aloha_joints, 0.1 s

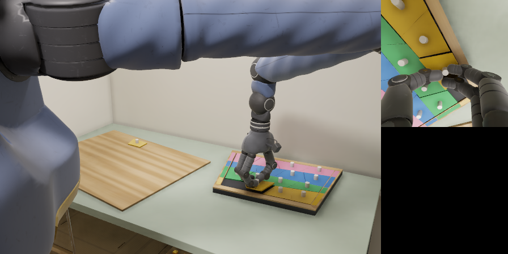R joints 101 77 -123 110 -69 -3 -4, 568 -584 36, -4 2 -100, -58 81 4, 1, tips 0 -14 158, 15 14 161, -15 5 157. Torso joints 763. Base. Camera -516 -470 600, 94 8 -33, 8 -100 0
[1.768, 1.338, -2.150, 1.911, -1.211, -0.050, -0.078, 0.01, 0.000, -0.014, 0.158, 0.015, 0.014, 0.161, -0.015, 0.005, 0.157, 0.763, 0.000, 0.000, 0.000]

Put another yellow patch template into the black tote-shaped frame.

[1.758, 1.336, -2.152, 1.915, -1.202, -0.069, -0.074, 0.00, 0.000, -0.009, 0.155, 0.015, 0.007, 0.158, -0.015, 0.005, 0.158, 0.763, 0.000, 0.000, 0.000]
